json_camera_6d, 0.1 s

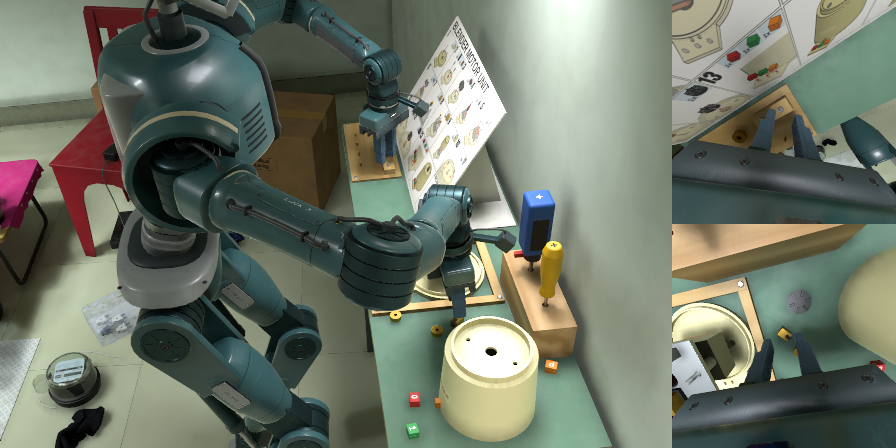R 202 131 1212, 17 76 62, 9 62 -78, 31. L 108 -152 1573, 7 77 64, -66 51 -55, 25. Base. Camera 1734, -7 -77 -63
{"right": {"position": [0.202, 0.131, 1.212], "rotation": [0.982, -0.186, -0.037, 0.088, 0.617, -0.782], "gripper": 0.031}, "left": {"position": [0.108, -0.152, 1.573], "rotation": [0.749, 0.379, -0.543, -0.659, 0.515, -0.549], "gripper": 0.025}, "base": [0.000, 0.000, 0.000]}

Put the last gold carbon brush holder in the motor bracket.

{"right": {"position": [0.202, 0.132, 1.212], "rotation": [0.921, -0.331, 0.205, 0.367, 0.560, -0.743], "gripper": 0.030}, "left": {"position": [0.108, -0.152, 1.573], "rotation": [0.749, 0.379, -0.543, -0.659, 0.514, -0.549], "gripper": 0.025}, "base": [0.000, 0.000, 0.000]}
